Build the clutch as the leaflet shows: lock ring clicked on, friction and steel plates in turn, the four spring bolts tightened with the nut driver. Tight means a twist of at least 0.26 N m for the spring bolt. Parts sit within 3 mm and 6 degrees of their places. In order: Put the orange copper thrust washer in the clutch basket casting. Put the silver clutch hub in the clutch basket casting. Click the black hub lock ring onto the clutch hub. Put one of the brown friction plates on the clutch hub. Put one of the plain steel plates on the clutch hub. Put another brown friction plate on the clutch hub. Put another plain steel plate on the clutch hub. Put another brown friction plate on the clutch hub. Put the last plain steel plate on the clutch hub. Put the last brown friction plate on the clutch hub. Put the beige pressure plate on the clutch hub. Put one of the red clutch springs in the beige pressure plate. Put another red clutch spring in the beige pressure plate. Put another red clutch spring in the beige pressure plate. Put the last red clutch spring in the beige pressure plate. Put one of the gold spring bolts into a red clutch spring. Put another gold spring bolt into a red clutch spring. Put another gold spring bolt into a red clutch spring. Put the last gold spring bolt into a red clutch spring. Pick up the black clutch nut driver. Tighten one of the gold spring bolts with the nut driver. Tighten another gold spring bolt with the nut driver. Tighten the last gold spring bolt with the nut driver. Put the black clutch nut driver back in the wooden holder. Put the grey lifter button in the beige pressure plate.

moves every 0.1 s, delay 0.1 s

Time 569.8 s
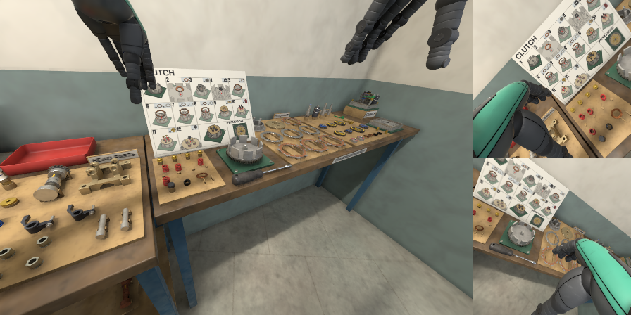C533 R550494316500600500475500597096t515488623i521606624m504606625r487607622l472604602e608511276 L457514330500600501526501404096t515512623i521394624m504394625r487393622l472396602e413523267 E484517

hold
B500497501
B501489505
B503479511
B504468516
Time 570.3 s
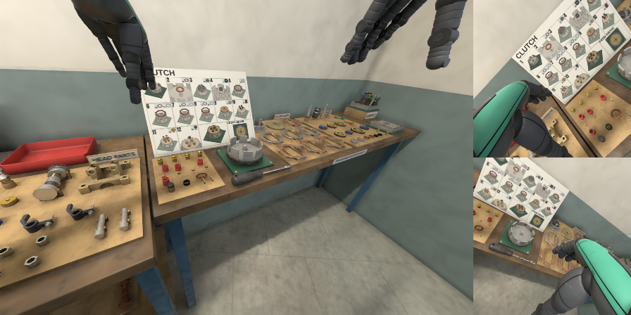C533 R550494316500600501474500597096t515488623i521606624m504606625r487607622l472604602e609511276 L456514330500600501527501404096t515512623i521394624m504394625r487393622l472396602e413523267 E484517

L504500502 B505458520
R503501501 B506450525
B507444528
B507440530
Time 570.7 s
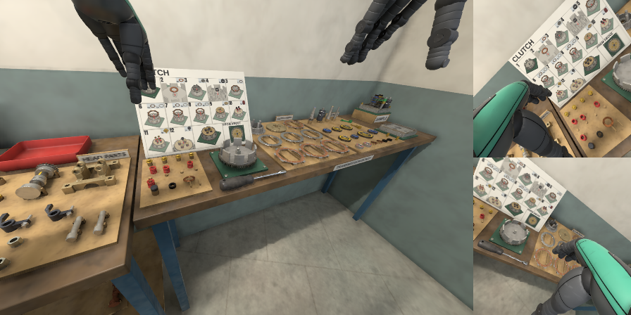C533 R550494316500600500475500597096t515488623i521606624m504606625r487607622l472604602e607511274 L457514330500600501526501404096t515512623i521394624m504394625r487393622l472396602e411523267 E484517

B508437531
B508436532
B508437531
B508441529
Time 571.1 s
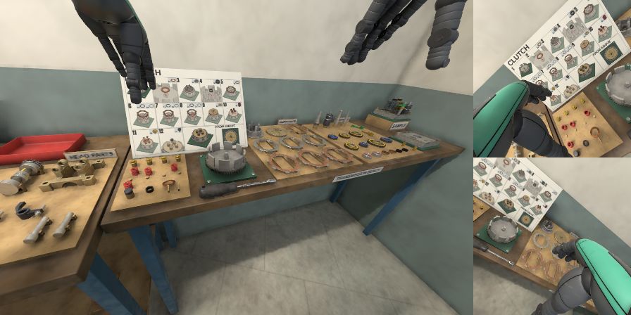C533 R550494316500600500475500597096t515488623i521606624m504606625r487607622l472604602e606511274 L457514330500600501526501404096t515512623i521394624m504394625r487393622l472396602e410523267 E484517

B507446526
B506453523
B504462519
B503472514
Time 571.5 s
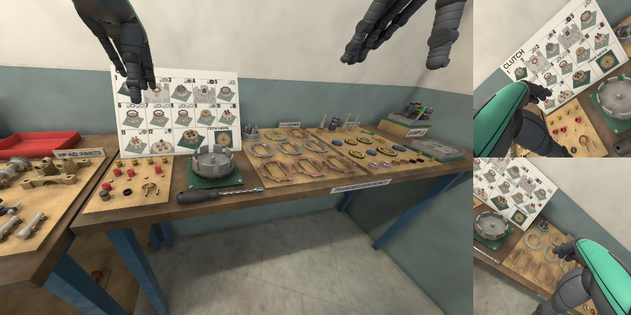C533 R550495316499600500475500597096t515488623i521606624m504606625r487607622l472604602e607511274 L457514330500600501526501404096t515512623i521394624m504394625r487393622l472396602e411523267 E485517

B502482509
hold
B503497501
B509495500
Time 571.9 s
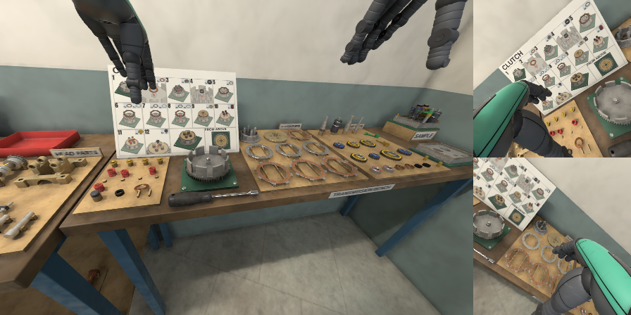C533 R550495316499600500475500597096t515488623i521606624m504606625r487607622l472604602e608511276 L457514330500600501526501404096t515512623i521394624m504394625r487393622l472396602e412523267 E485517

B515490500
B520487500
B525484500
B529481500
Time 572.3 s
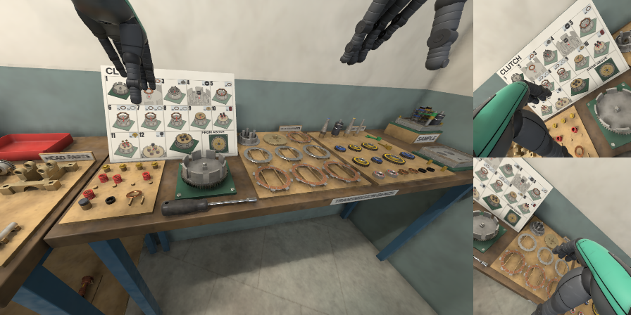C533 R550495316500600500475500597096t515488623i521606624m504606625r487607622l472604602e608511274 L457514330500600501526501404096t515512623i521394624m504394625r487393622l472396602e412523266 E484517

B532479500
B535477500
B536476500
B537475501
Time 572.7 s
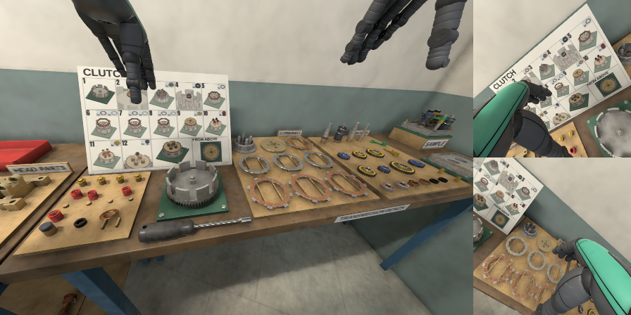C533 R550494316500600500475500597096t515488623i521606624m504606625r487607622l472604602e608511274 L457514330500600501526501404096t515512623i521394624m504394625r487393622l472396602e412523265 E484517

B536476501
B534477500
B532479500
B529481500
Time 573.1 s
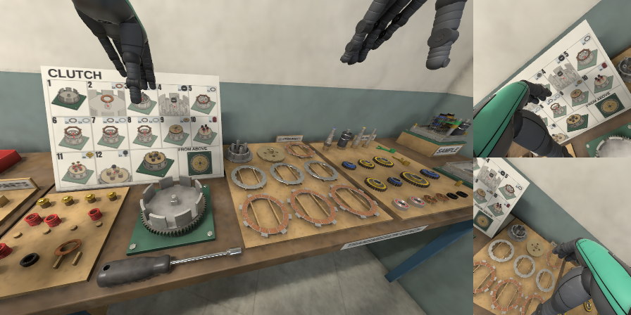C533 R550494316500600500475500597096t515488623i521606624m504606625r487607622l472604602e608511274 L457514330500600501526501404096t515512623i521394624m504394625r487393622l472396602e412523265 E484517

B524484500
B519487500
B514491501
B508495500
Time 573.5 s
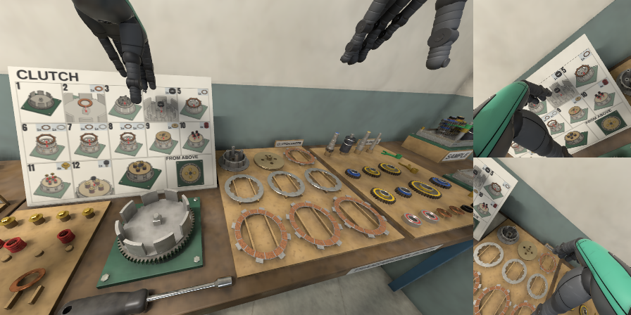C533 R550495316500600500475500597096t515488623i521606624m504606625r487607622l472604602e608511275 L457514330500600500526501404096t515512623i521394624m504394625r487393622l472396602e412523266 E484517

hold
hold
hold
hold
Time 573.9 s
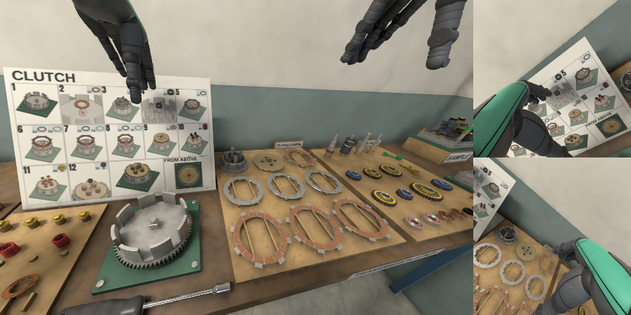C533 R550494316500600500475500597096t515488623i521606624m504606625r487607622l472604602e609511276 L457514330500600501526501404096t515512623i521394624m504394625r487393622l472396602e413523267 E484517

hold
hold
hold
hold
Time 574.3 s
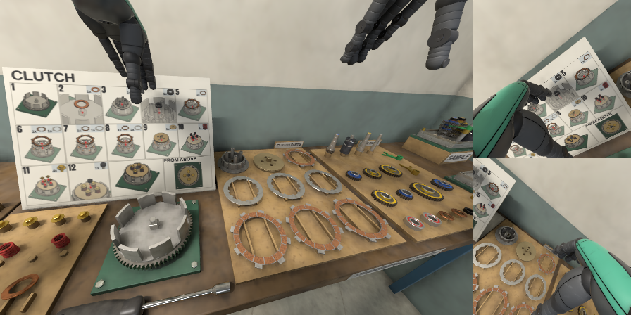C533 R550494316500600500475500597096t515488623i521606624m504606625r487607622l472604602e608511276 L457514330500600501526501404096t515512623i521394624m504394625r487393622l472396602e413523267 E484517

R500500500 L500500500
L500501500
R500501500e502498498 Le499499499
Re504498496
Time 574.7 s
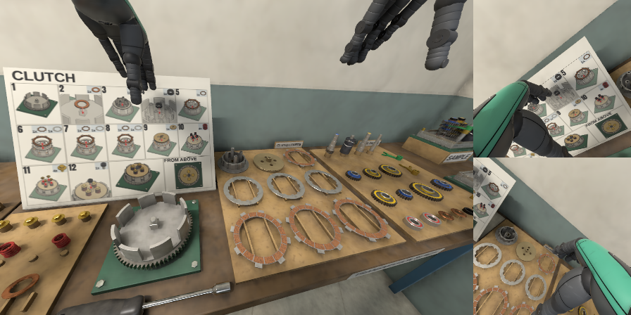C533 R550495316500600500475500597096t515488623i521606624m504606625r487607622l472604602e608511276 L457515330500600501526501404096t515512623i521394624m504394625r487393622l472396602e413523267 E484517

Re504496495 Le499496496
Re505495494 Le498497496
Re506494493 L500501500e498496495
R500501500e506494492 Le498495495
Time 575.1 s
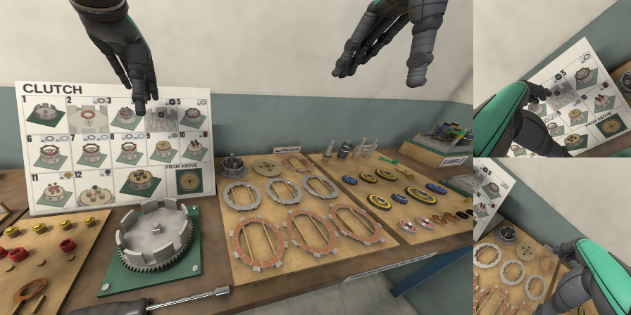C531 R550500319500600500474500597096t515488623i521606624m504606625r487607622l472604602e610515276 L456520333500600501527501404096t515512623i521394624m504394625r487393622l472396602e411527268 E484517

Re507492491 Le497493494
Re507492491 Le497494493
Re508489490 Le498492492
Re508489488 Le497491491
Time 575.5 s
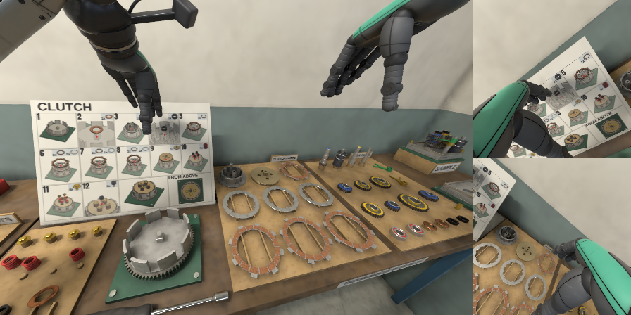C530 R549507322500600500474500597096t515488623i521606624m504606625r487607622l472604602e611519277 L455527336500600501527501404096t515512623i521394624m504394625r487393622l472396602e410531268 E484517

Re508488488 L500501499e497491491
Re508488488 Le497491491
Re508486487 Le498489490
Re508485486 Le498489490
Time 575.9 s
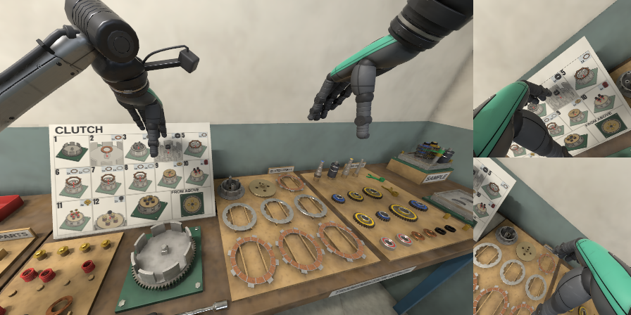C527 R547517327500600500474500597096t515488623i521606624m504606625r487607622l472604602e613524277 L453537341500600501527501404096t515512623i521394624m504394625r487393622l472396602e407537269 E484517

Re508485487 Le498488490
R500501499e507486488 L500501499e498489490
Re507485488 Le499488490
Re507484487 Le499487490
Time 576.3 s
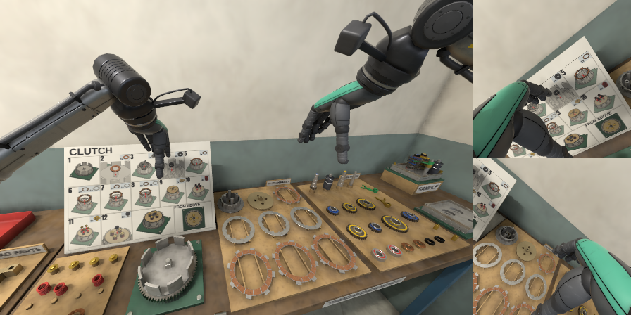C525 R546529332500600500474500597096t515488623i521606624m504606625r487607622l472604602e615529277 L452548345500600501527501404096t515512623i521394624m504394625r487393622l472396602e405544270 E484517

Re506483487 Le499486490
Re506482488 Le499487490
Re506482488 Le499487491
Re505483489 L500500499e499487492
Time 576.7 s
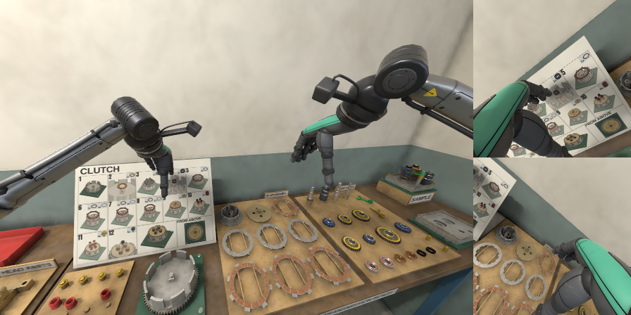C522 R544540336500600500474500597096t515488623i521606624m504606625r487607622l472604602e616533276 L450560350500600501527501404096t515512623i521394624m504394625r487393622l472396602e403550270 E484517

Re504485491 Le499488492
Re504485491 Le500488492
R500499499e504483491 Le500487492
Re504482491 Le500486493
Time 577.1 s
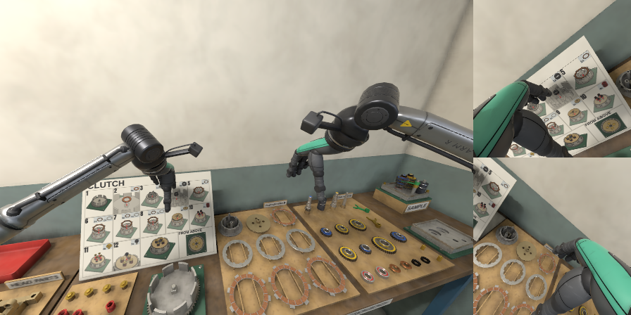C520 R543550340500600500474500596096t515488623i521606624m504606625r487607622l472604602e617536275 L449570353500600501527501404096t515512623i521394624m504394625r487393622l472396602e402554270 E484517

Re504483492 L500500499e500487493
Re503483492 Le500487493
Re503483493 Le501486494
Re503482493 Le501486494
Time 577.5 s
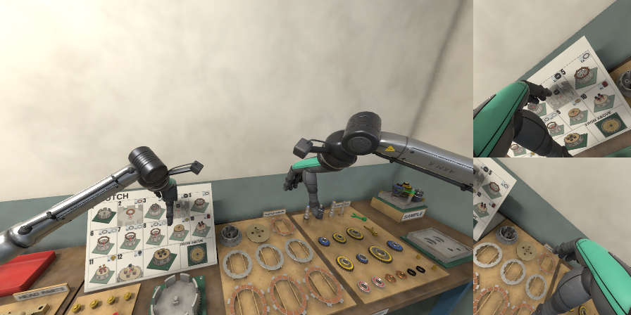C519 R542561343500600500474500596096t515488623i521606624m504606625r487607622l472604602e618538275 L449581356499600501527501404096t515512623i521394624m504394625r487393622l472396602e401558270 E484517

R500500499e503481493 Le501486494
Re503481494 Le501486494
Re502484495 L500500499e500488495
Re502487496 Le500490497
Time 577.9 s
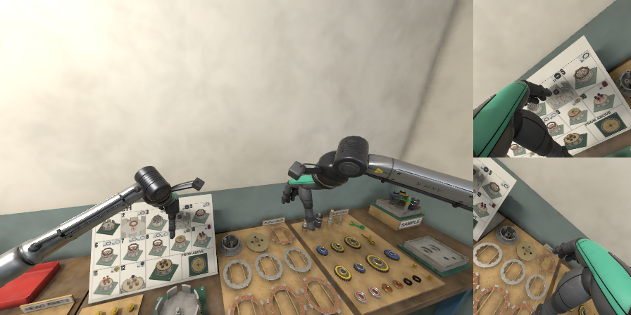C518 R542570345500600500474500596096t515488623i521606624m504606625r487607622l472604602e618541275 L448590358500600501527501404096t515512623i521394624m504394625r487393622l472396602e401562270 E484517

R500499500e501490497 L500500500e500493497
Re501491498 Le501493498
Re501492498 Le501493498
hold
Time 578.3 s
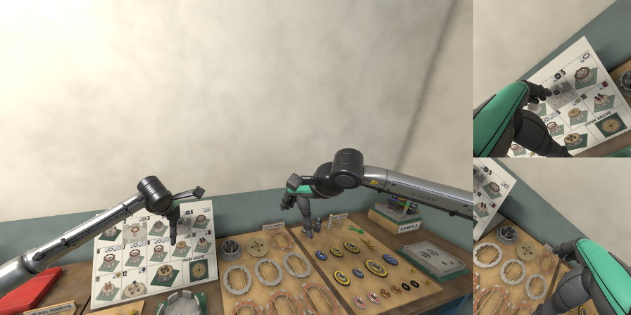C518 R542575345500600500474500596096t515488623i521606624m504606625r487607622l472604602e619541274 L448595359499600501527501404096t515512623i521394624m504394625r487393622l472396602e401564269 E484517

Re501494499 Le500496499
hold
R500497500 L500497500
hold
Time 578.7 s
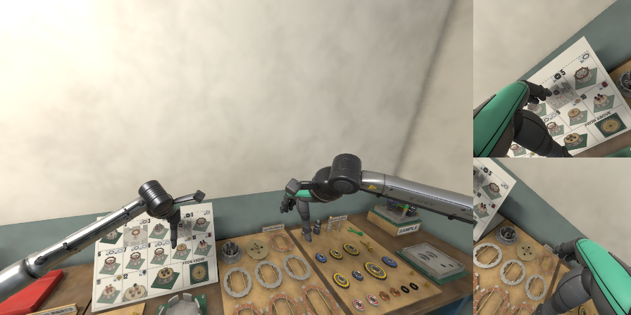C517 R541577346500600501474499596096t515488623i521606624m504606625r487607622l472604602e619541274 L448597360500600501527501404096t515512623i521394624m504394625r487393622l472396602e401564269 E484517

hold
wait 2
E501502
E507519
E518549
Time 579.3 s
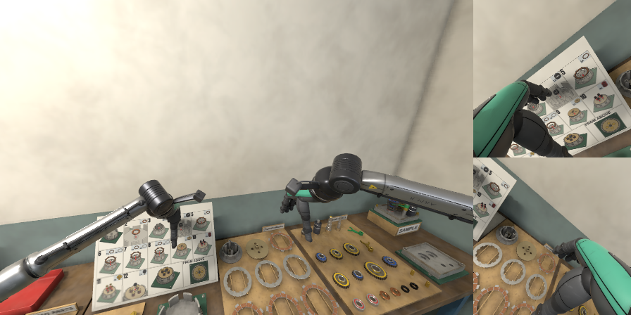C518 R542577346500600500474500597096t515488623i521606624m504606625r487607622l472604602e619541274 L448597360500600501527501404096t515512623i521394624m504394625r487393622l472396602e401564269 E485518

E530582
E538604
E540607
E533588
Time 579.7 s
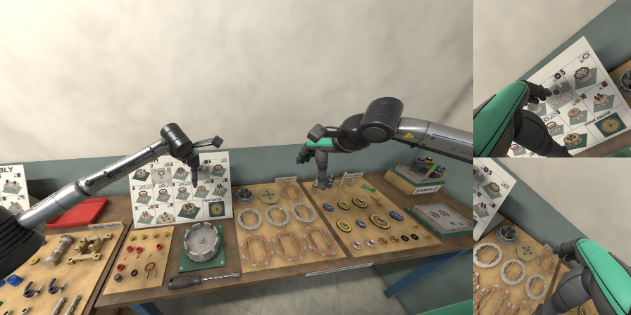C540 R558568341500600500488500599096t515488623i521606624m504606625r487607622l472604602e624532259 L467588368500600501513501401096t515512623i521394624m504394625r487393622l472396602e408556285 E493540

E521555
hold
hold
hold
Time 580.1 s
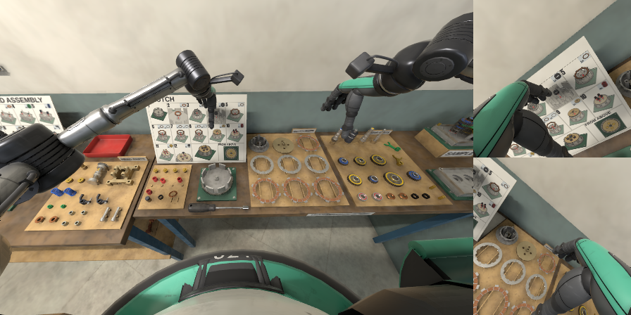C551 R566565339500600500495500600096t515488623i521606624m504606625r487607622l472604602e626528253 L477584373500600501506501400096t515512623i521394624m504394625r487393622l472396602e412552294 E497551

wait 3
R500500500500500501500
R493501500499500504500
R478502499497501513500
R458503497495503525500
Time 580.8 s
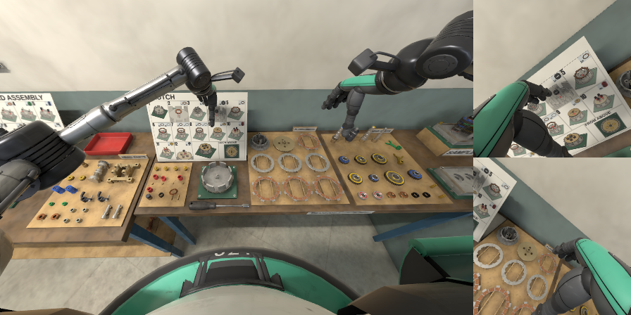C551 R564565339495600499495500600096t515488623i521606624m504606625r487607622l472604602e626528254 L477584373500600501506501400096t515512623i521394624m504394625r487393622l472396602e412552294 E497551

R440500494491506536500
R427493491485509546500
R423483490479513554500e496508514 Le500500499
R428472492472516558500e496512513
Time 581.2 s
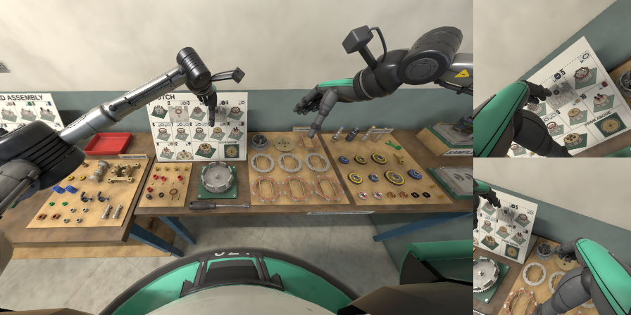C551 R535563336442581487501517599096t515488623i521606624m504606625r487607622l472604602e624530259 L477584373500600501506501400096t515512623i521394624m504394625r487393622l472396602e413552294 E497551

R440464497467519559500e495513513
R456461504465519556500e495514511
R472465510466517549500e496517508
R485471513471514539500
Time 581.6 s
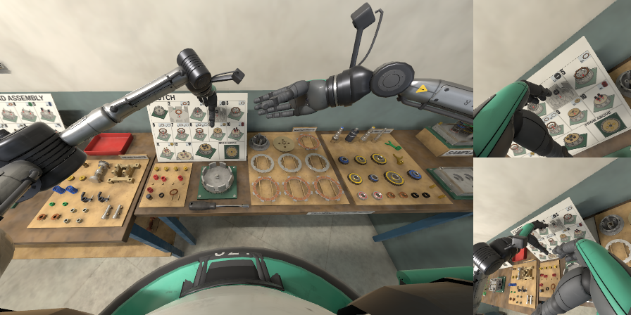C551 R512549335402515485495555583096t515488623i521606624m504606625r487607622l472604602e623534263 L477585373500600501506501400096t515512623i521394624m504394625r487393622l472396602e413552294 E497551

R494481511478511528500
R498491507487506516500
hold
hold
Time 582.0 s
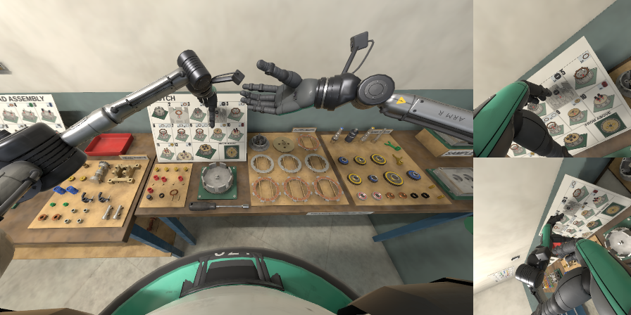C551 R508539340405469503478575563096t515488623i521606624m504606625r487607622l472604602e622539265 L477585373500600501506501400096t515512623i521394624m504394625r487393622l472396602e413553294 E497551

R500499500
R500497501499501502500
R500490505494504509500
R502480512486507520500
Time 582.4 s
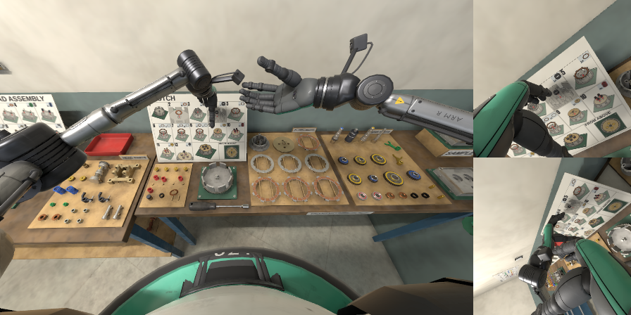C551 R508538341406467505477575562096t515488623i521606624m504606625r487607622l472604602e622539265 L477585373500600501506501400096t515512623i521394624m504394625r487393622l472396602e413553294 E497551

R506472521476511531500
R514470530468515541500
R524473538461517550500
R535486543457518555500e494520506
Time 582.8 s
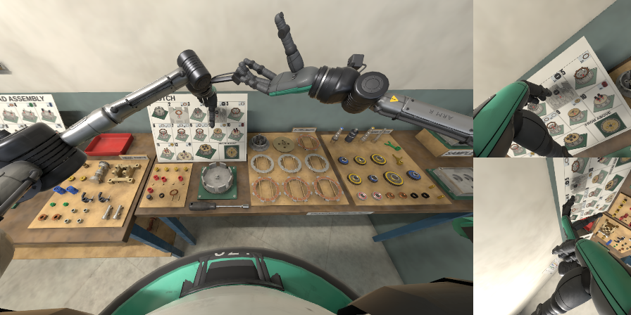C551 R513525352435435539447576539096t515488623i521606624m504606625r487607622l472604602e621541267 L477585373500600501506501400096t515512623i521394624m504394625r487393622l472396602e413553294 E497551

R543501542455519557500e494517505
R544516537457518555500
R541528529461517550500
R533533519467516542500
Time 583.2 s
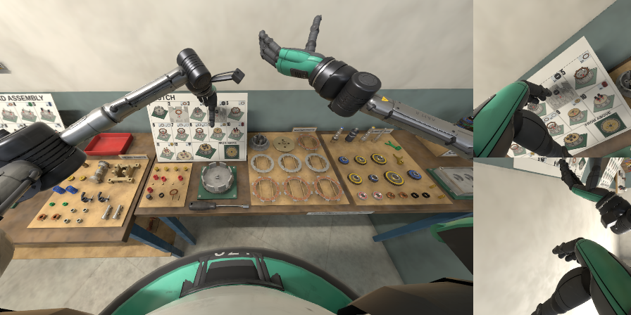C551 R533527371503452588408532521096t515488623i521606624m504606625r487607622l472604602e618548269 L477585373500600501506501400096t515512623i521394624m504394625r487393622l472396602e413552294 E497551

R523529511475513531500
R513519505485508518500
R506508501494504508500
hold
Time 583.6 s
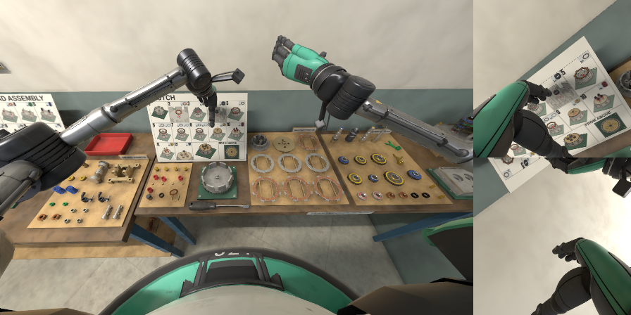C551 R543539376529489595405503530096t515488623i521606624m504606625r487607622l472604602e616553270 L477585373500600501506501400096t515512623i521394624m504394625r487393622l472396602e413552294 E497551

R500499500500500500500
hold
R500500500
R502502500498501503500
R507506502493505511500
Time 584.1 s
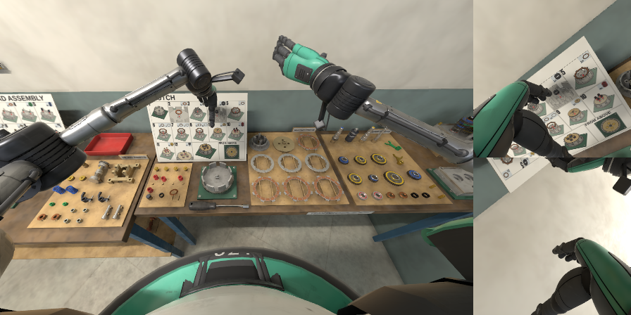C551 R543539376530489595405502530096t515488623i521606624m504606625r487607622l472604602e616553270 L477585373500600501506501400096t515512623i521394624m504394625r487393622l472396602e413552294 E497551

R514514503486510521500
R521524502478515532500
R524534498472520542500e493514501
R521543490467524547500
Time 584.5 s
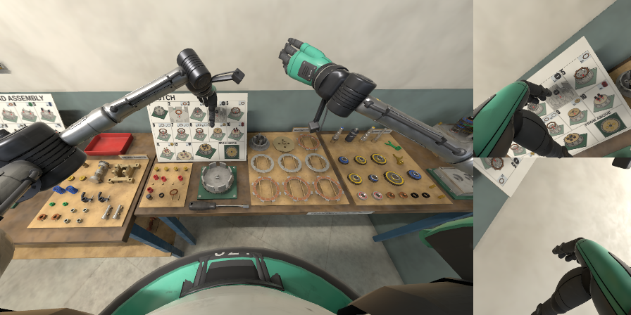C551 R549546377541518589412482544096t515488623i521606624m504606625r487607622l472604602e615555270 L477585373500600501506501400096t515512623i521394624m504394625r487393622l472396602e413552294 E497551

R516547479464528548500
R510547470463530546500
R503542464465529541500
R499534463468527534500
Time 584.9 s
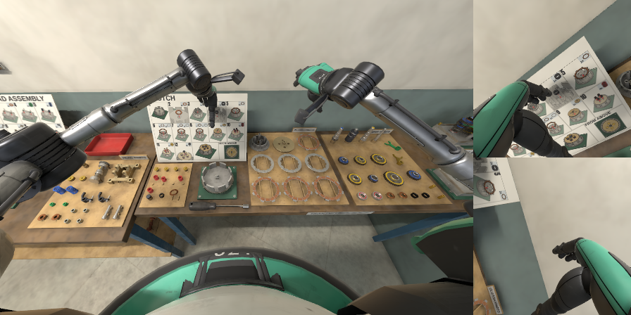C551 R556568368531583547458468585096t515488623i521606624m504606625r487607622l472604602e612562270 L477585373500600501506501400096t515512623i521394624m504394625r487393622l472396602e413552294 E497551

R498524466472522525500
R497515474480515516500
R498507485489508508500
R499502494495503503500
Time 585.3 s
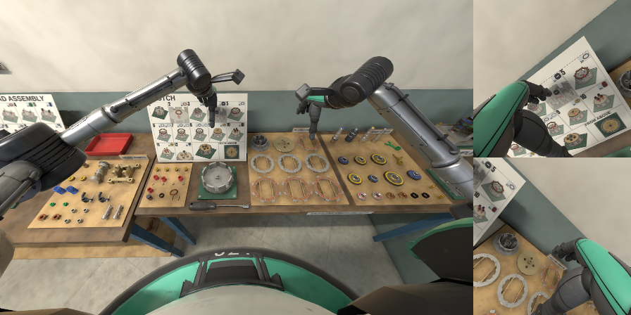C551 R554580352502600504495496600096t515488623i521606624m504606625r487607622l472604602e610566269 L477585373500600501506501400096t515512623i521394624m504394625r487393622l472396602e413553294 E497551

hold
hold
hold
hold
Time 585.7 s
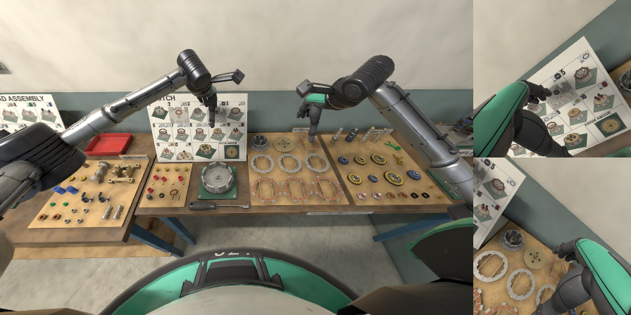C551 R554581351500600500498500600096t515488623i521606624m504606625r487607622l472604602e609567270 L477585373500600501506501400096t515512623i521394624m504394625r487393622l472396602e413552294 E497551

Lm500503500
Li498500500m500520498r500513502l500503502
Li496500500m500547483r500546492l502524507
Li495500500m502556459r502562468l506556494
Lm502541454r503551450l507562465
Li498500500m502517466r502523453l505539452
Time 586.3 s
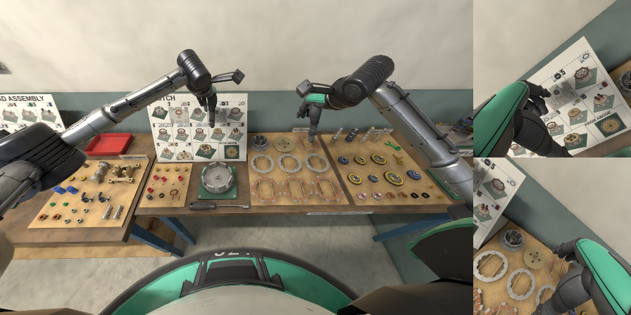C551 R554581351500600500498500600096t515488623i521606624m504606625r487607622l472604602e609567270 L477585373500600501506501400080t515512623i518394624m504440609r487438614l474422609e413552294 E497551

Lr501504474l501510465
Lr500500491l500498486
Lr500499497l501500496
Rm500497500 Ll501500498
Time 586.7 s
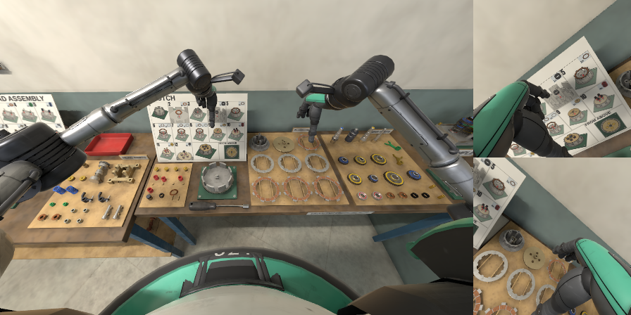C551 R554581351500600500498500600096t515488623i521606624m504606625r487607622l472604602e609567270 L477585373500600501506501400071t515512623i516395624m506457575r490460567l478461562e413552294 E497551

Ri498500500m500480498r500487501l500497502 Lr500500499
Ri496500500m500453483r500460494l502476507 Ll500500499
Ri495500500m502444459r502439468l506444494
Rm502459454r503448451l507438465
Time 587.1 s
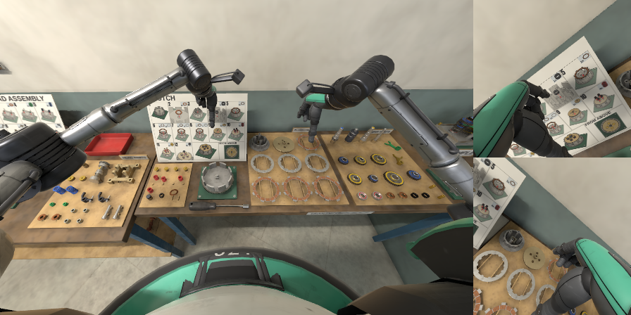C551 R554581351500600500498500600086t515488623i518605624m504572617r487580620l473590608e609567270 L477585373500600501506501400072t515512623i516395624m506457575r490460566l479461560e413552294 E497551

Ri498500500m502483466r502474452l505460454
Rr501494473l502489463
Rr500500490l500500487
Rt500501500i500499500r500500497l500501494 Lt500499500i500501500
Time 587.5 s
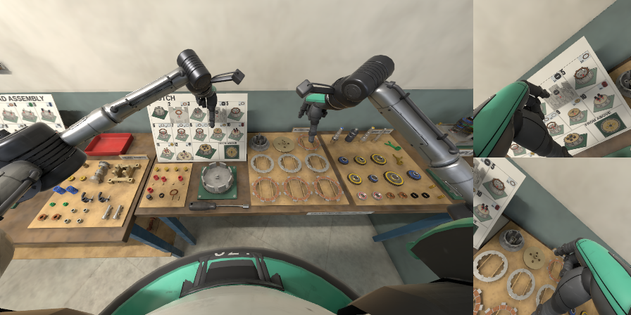C551 R554581351500600500498500600072t515488623i516605624m506543575r490540568l479538563e609567270 L477585373500600501506501400072t515512623i516395624m506457575r490460566l479461560e413552294 E497551

R493510510t500502501 L494504493500505500500t500494502i500506502
R483524524t500516504i500484504m500500498r500500498l501501497 L487511484500512500500t500489501i500511501
R477533533t500503501i500498501m500500499r500501500l501501500 L482515479500517500500t500486501i499515499
R475535535r500500501 L480516478499518499500t500488498i500512496
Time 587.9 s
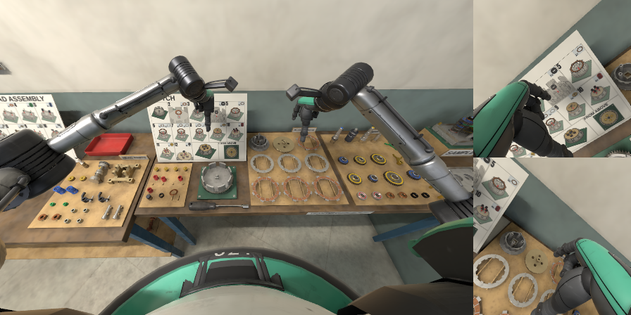C551 R549590359500600499498501600058t515497626i516596627m506543574r490540565l479539559e602571275 L473589367499600501491501400055t515502625i515407625m506457575r490460566l479461560e404554289 E497551

R475536535m500500501r500500501 L481516478499518499500t500491493i500510489
R476536534 L482515478500519499500t500490487i501511484
R477536534 L483515478500519500500t500490484i500509486
R477535535i499500500 L482515478499518500500t500495491i500503493
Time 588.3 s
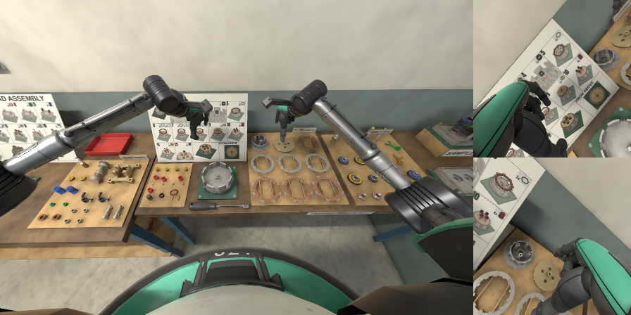C551 R540603372500600499498501600066t515492624i516602625m506543574r490540566l479539560e593575281 L466595359500600501467501405036t516490616i516420612m506457575r490460566l479461560e395556280 E497551

R478536534 L482515478499518500500t500496495i500499500
R479538533 L481515478500518499500t500493498i501505498m500500498r500500499l500500499
R484542531 L481515478500518499500t500497498i500502500m500500499r500499500
R491545528 L482515478499518499500t500495499i500505498m500500499r500500499
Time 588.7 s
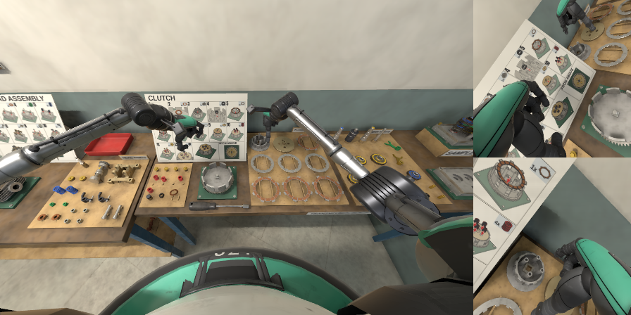C551 R531619386500600498498502600066t515492624i515602625m506543574r490540566l479539560e578577289 L458602350500600501444501417027t516482608i516424607m506457574r490460566l479461560e386555270 E497551

R497533518 L483515478499518500500t500502499i499498500m500500501r500500501
R500514507 L482515478500518500500i500498500
L482516478500518500500l500500501
R500500499 L482515478499518500500
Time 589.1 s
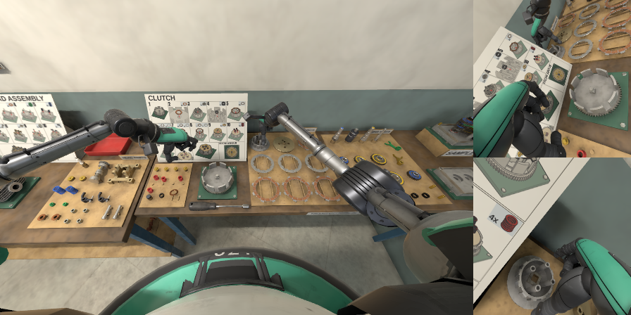C551 R529630392500600499498501600066t515492624i515602625m506543574r490540566l479539560e569577292 L450609339500600501422500438028t516483607i516423607m506457574r490460566l478461559e379552259 E497551

L482515478499518500500
L482516478500518500500
L483517479500518499500l501500500
L484517481499518499500
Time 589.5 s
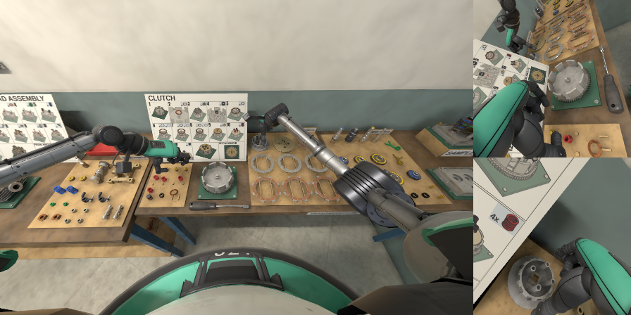C551 R529630392500600500498500600066t515492624i515602625m506543574r490540566l479539560e569577292 L443615331500600501410500457028t516483607i516423607m506457574r490460566l478461560e377551254 E497551

L485521483499519500500
L488525485500519500500e502504503
L491534489500518500500
L494542493500518500500
